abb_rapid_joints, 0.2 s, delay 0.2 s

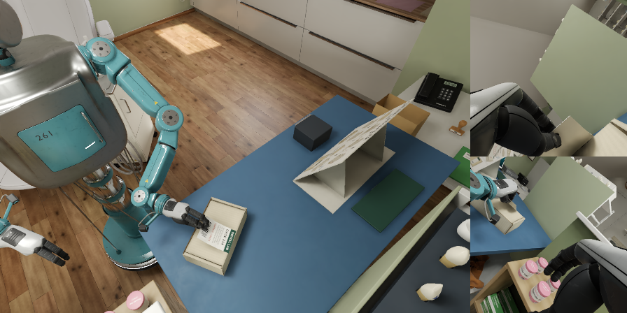R joints 57 64 -69 131 36 -52 48, 438 -180 182, 20 11 -97, 86 46 22, 58, tips 15 10 124, 21 83 126, 5 83 125. L joints 55 19 -90 74 -35 -90 111, 615 188 118, 72 39 -57, -50 -27 -82, 0, tips 14 -40 124, 17 -50 125, 3 -50 125. Torso joints 420. Base. Camera 980 73 898, -51 37 -77, 64 77 -6
T_ROB_R: MoveAbsJ [56.7,64.2,-69.4,131.1,35.6,-52.0,48.2], vmax, fine, tool0;
T_ROB_R: g_MoveTo 58.1;
T_ROB_R: Set_thumb [15.2,10.3,124.0];
T_ROB_R: Set_index [21.2,83.5,125.7];
T_ROB_R: Set_middle [4.5,83.3,125.3];
T_ROB_L: MoveAbsJ [55.1,18.6,-90.5,73.8,-34.6,-90.5,111.0], vmax, fine, tool0;
T_ROB_L: g_MoveTo 0.0;
T_ROB_L: Set_thumb [13.6,-40.3,124.2];
T_ROB_L: Set_index [16.8,-50.2,124.9];
T_ROB_L: Set_middle [3.2,-50.3,125.3];
Set_torso [420.2];
Set_base [0.0,0.0,0.0];

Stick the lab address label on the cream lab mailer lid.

T_ROB_R: g_MoveTo 57.7;
T_ROB_R: Set_thumb [15.3,10.4,124.0];
T_ROB_R: Set_index [21.3,83.4,125.7];
T_ROB_R: Set_middle [4.6,82.9,125.5];
T_ROB_L: MoveAbsJ [52.2,16.8,-91.2,71.2,-36.7,-91.2,113.3], vmax, fine, tool0;
T_ROB_L: Set_thumb [17.3,-59.8,116.4];
T_ROB_L: Set_index [19.3,-36.9,119.0];
T_ROB_L: Set_middle [4.1,-44.3,122.2];
Set_base [0.0,0.2,0.0];
